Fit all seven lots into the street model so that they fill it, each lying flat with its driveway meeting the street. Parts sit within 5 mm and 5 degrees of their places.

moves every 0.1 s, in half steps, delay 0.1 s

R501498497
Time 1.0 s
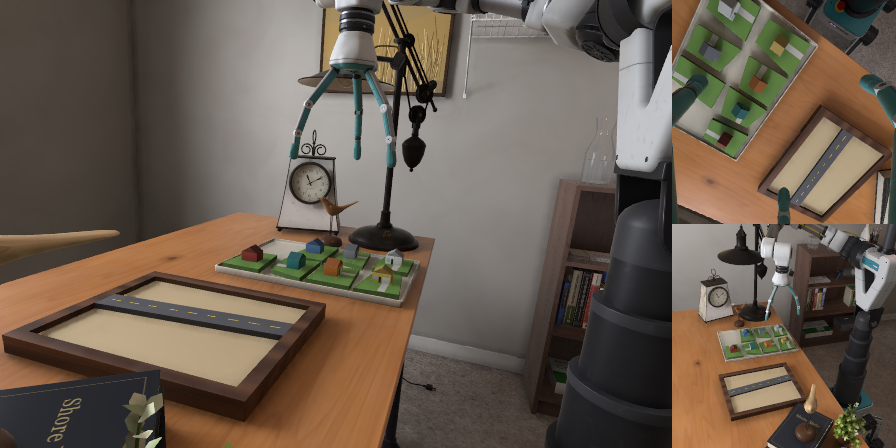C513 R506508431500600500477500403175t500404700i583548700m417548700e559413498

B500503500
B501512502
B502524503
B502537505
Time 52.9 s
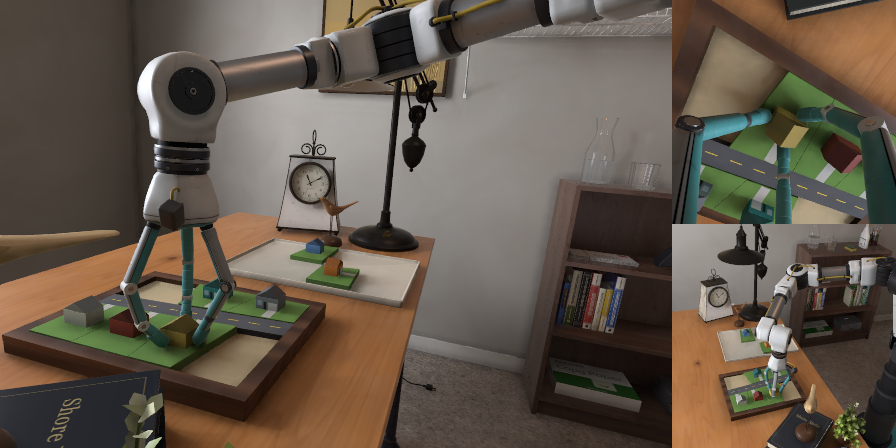C513 R456563365498600501404497527033t500477700i520511700m480510700e522463420

R504454498t500497500i502502500m498502500
R504440503t500492500i507504500m492505500
R509436509t500489500i509506500m490506500
R521440532500508500500
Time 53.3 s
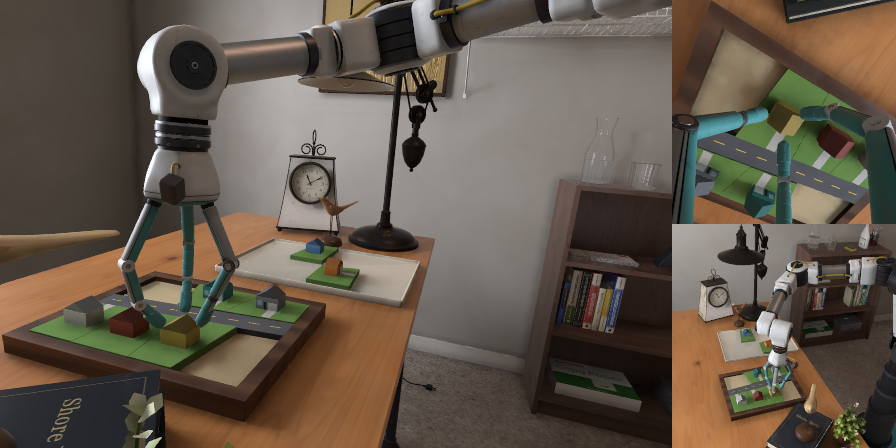C513 R456555366497600501404497527049t500469699i527515700m473515699e523459422

R540446567500524500500m496503500
R556460597499542498500
R566476612499556498500
R567490614499564498500
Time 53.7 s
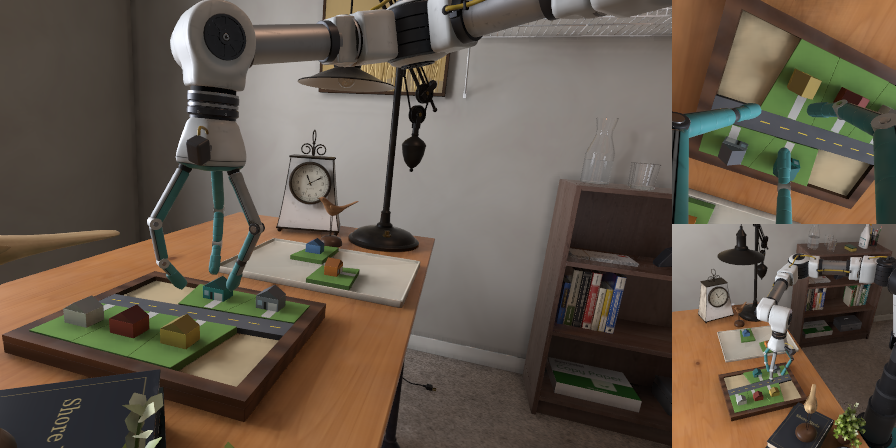C513 R463548378497600501409497542058t500465699i531518700m470518699e531455430

R565496610499570498500
R564498607499574498500e591490551
R562498603499576498500
R559498602499576498500
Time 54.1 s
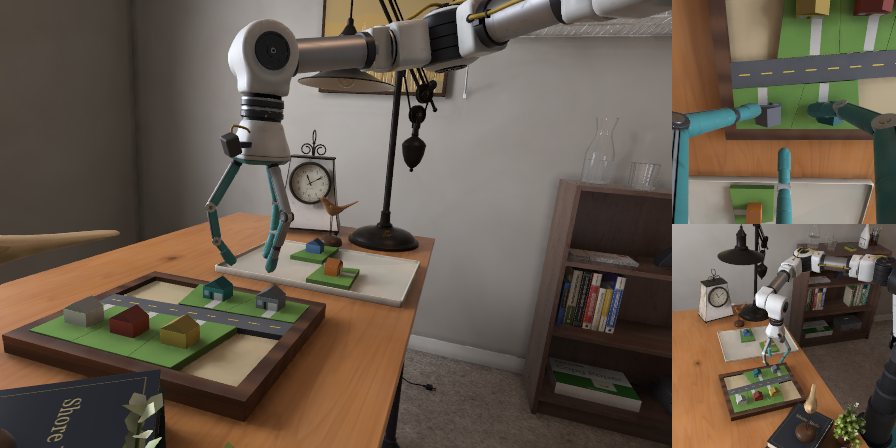C513 R475547397499600501435498576058t500465699i531518700m470518699e548454441

R559498602499576498500
R562498603500576500500
R563496605500576500500
R564496607500574500500
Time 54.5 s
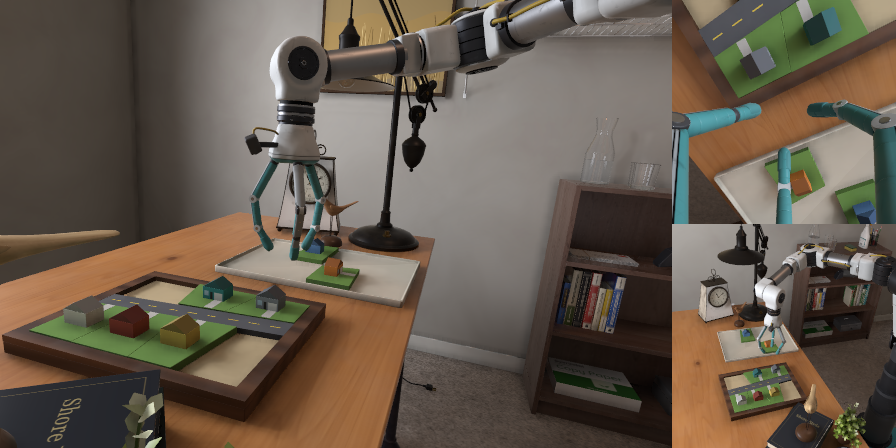C513 R486547418499600501481499598058t500465699i531518700m470518699e568452448

R565498610500570500500
R566508612500564500500
R567520614500556500500
R556536597500542500500
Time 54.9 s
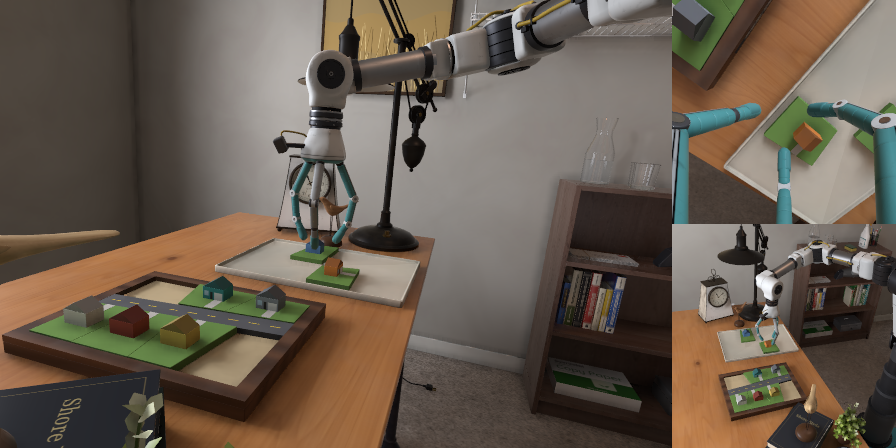C513 R496548435500600500517500599058t500465699i531518700m470518699e579451450

R538546566500524500500
R520542533
R508524511
R504508500
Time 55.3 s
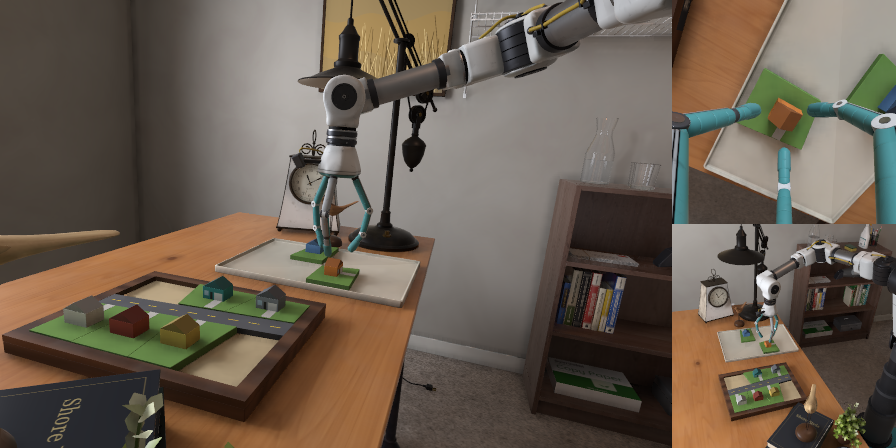C513 R502556447500600500531500595058t500465699i531518700m470518699e586451451

hold
hold
hold
R500514496t500504500i496497500m504497500
R500530496
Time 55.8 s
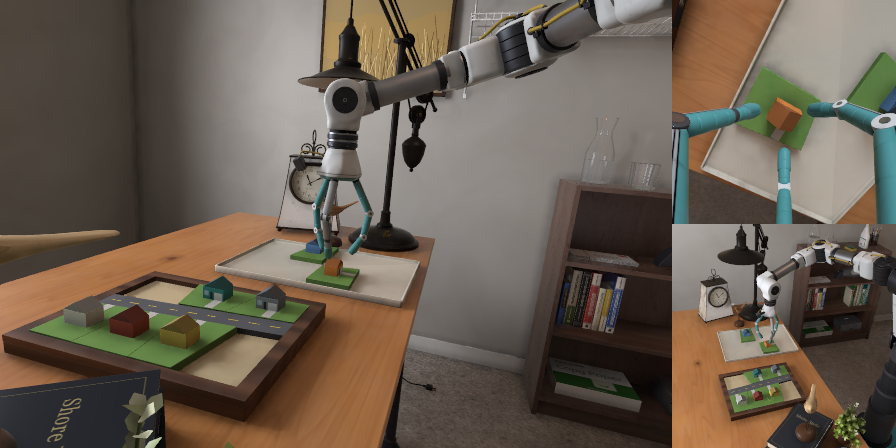C513 R503556447500600500531500595058t500465699i531518700m470518699e587452451

R500544496t500505500i496497500m504497500
R501546497t500505500i495498500m504498500
R503536496i495498500m504498500
R503524496t500504500i495498500m504498500
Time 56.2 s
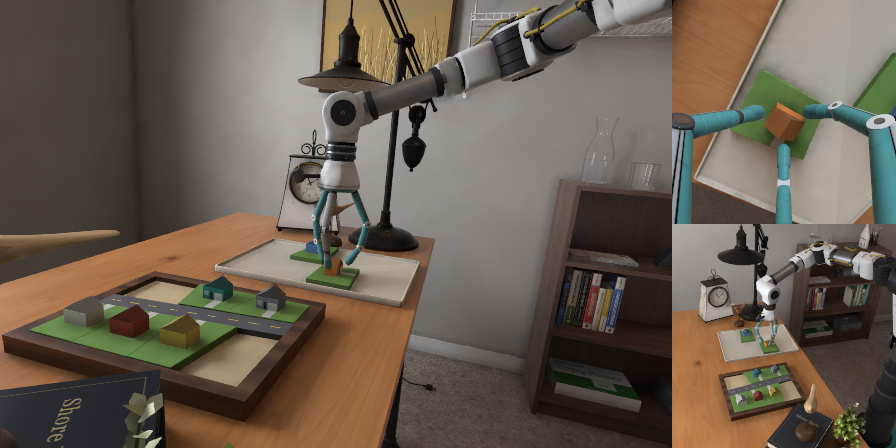C513 R503563447500600500531500595046t500470699i526515700m474514699e584453451

R501512497t500504500i496497500m504498500
Rt500504500i496497500m504498500
Rt500504500i496497500m504498500
Rt500504500i496497500m501500500
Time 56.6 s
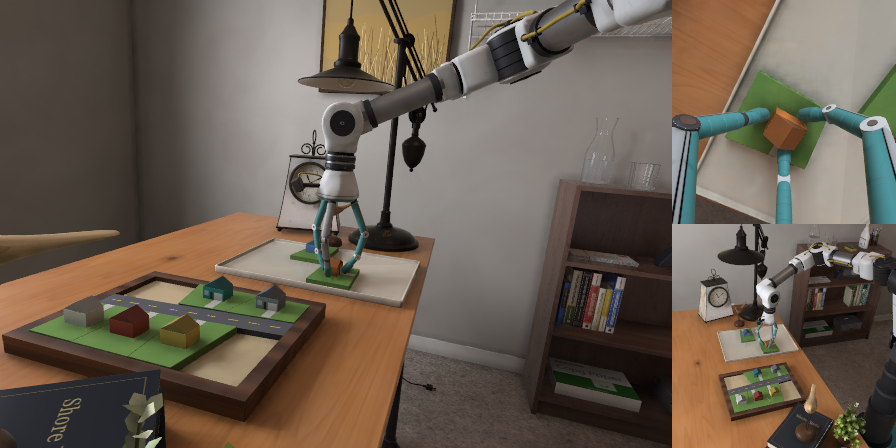C513 R502567446500600500531500595035t500476699i520512699m479512699e583454451

Rt500504500i495498500m500501500
Rt500502500i496498499m504498499
R504498498t500505498i492495497m510494497
R504494498t500506498i492495497m511493497
R503474496m510495497
R497448495500502500500i492496497
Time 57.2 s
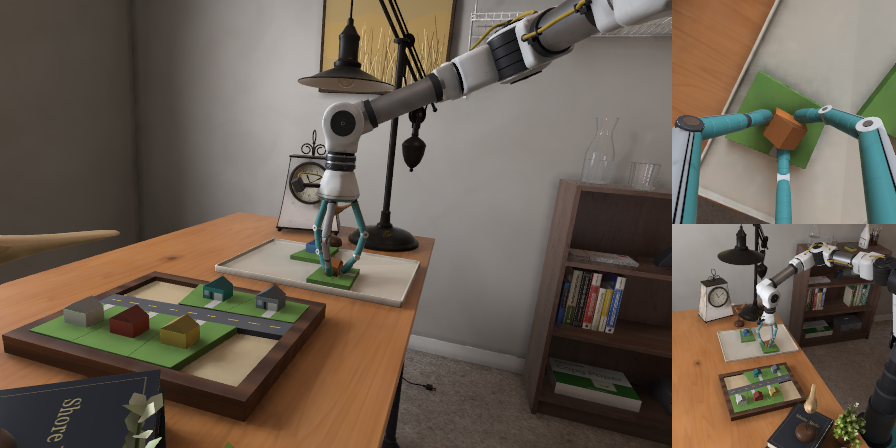C513 R503566446500600500531500595029t500479699i517509699m481510699e584454451

R485410490500506500500i491496497
R469384480500514500500e492476502
R442388463499530498500
R415412450498548496500
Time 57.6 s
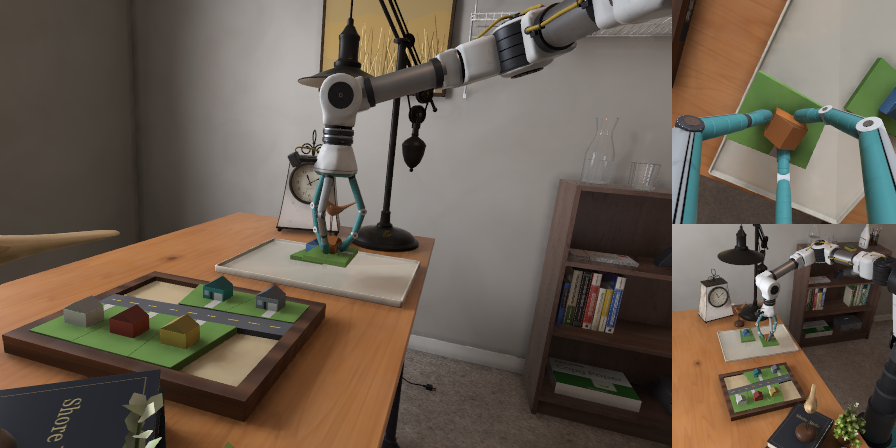C513 R498549444500600500538500592029t500479699i517509699m481511699e583450451

R396450437497562495500
R388476435497572495500
R388490435497576495500
R391496436496580497500
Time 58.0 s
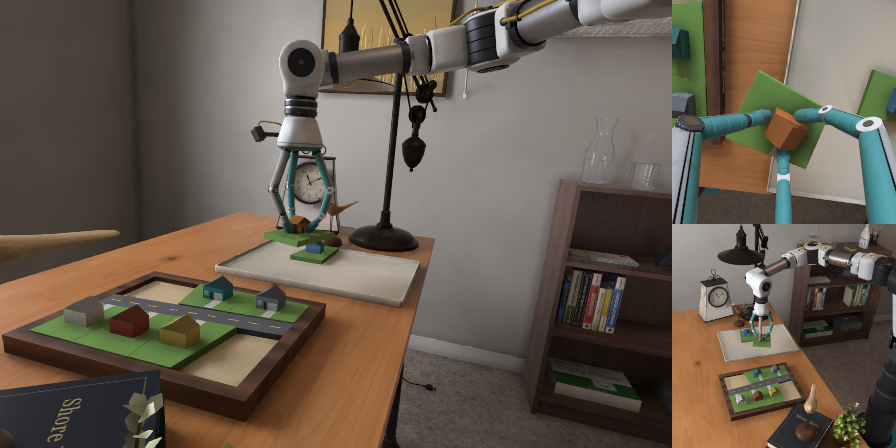C513 R482543435502600498567500574029t500479699i517509699m481511699e569451449

R395498438496580497500
R395498438497580499500
R394496437496580500500e403510450
R392496438496580500500
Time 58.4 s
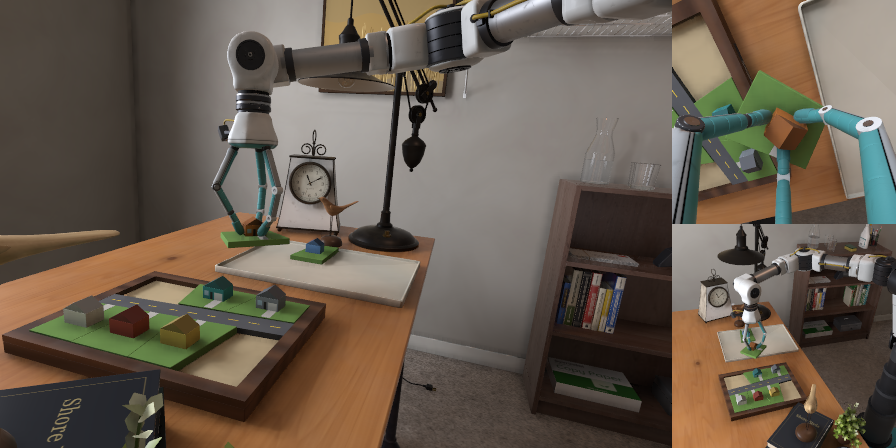C513 R463543424503600494594500535029t500479699i517509699m481511699e550453442

R388498435496576502500
R387506433496570502500
R395534436496560502500
R409562444498548501500i491497497m509497497
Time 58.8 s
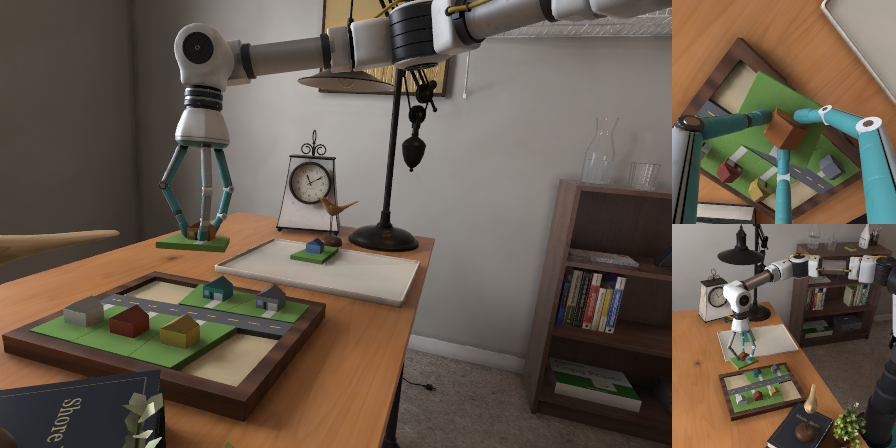C513 R440545412499600490599500486029t500479699i517509699m481511699e529456428

R442576463499528503500
R469570480
R493544495
hold
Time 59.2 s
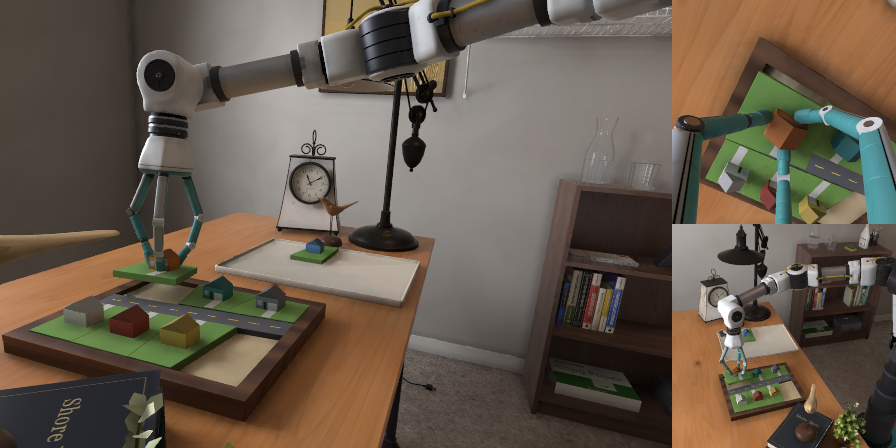C513 R432558407497599490596500474029t500480699i517510699m481511699e521464419

R503502496501500502500
R503496496
hold
hold
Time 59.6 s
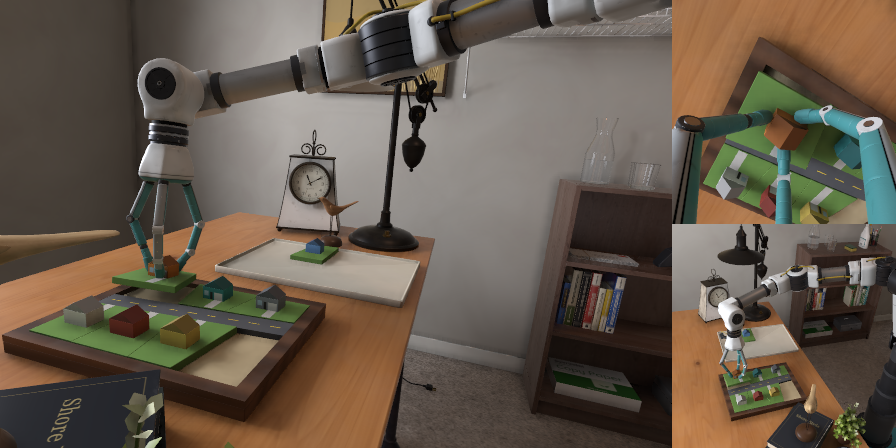C513 R432558407497599490596500474029t500480699i517510699m481511699e521464419

R504498500502502499500
R507502501501504497500
R507510501
R505514502
R503514501
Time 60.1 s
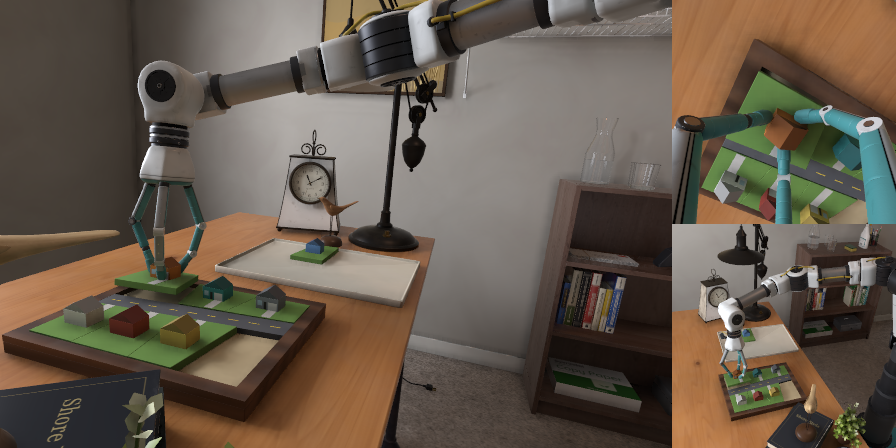C513 R432560408498600490596499472029t500480699i517510699m481511699e521464418

R503510501
R504506500503500501500
R504502500504500500500
R503502496510500497500
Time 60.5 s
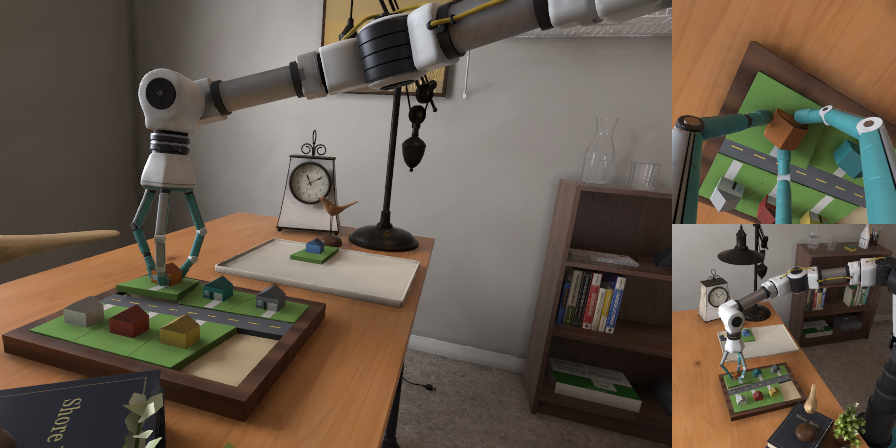C513 R433562408498600491596500472029t500480699i517510699m480511699e521465418

R502502495512500496500
R501504493514500497500
R501504493512500498500
R502504495510500497500
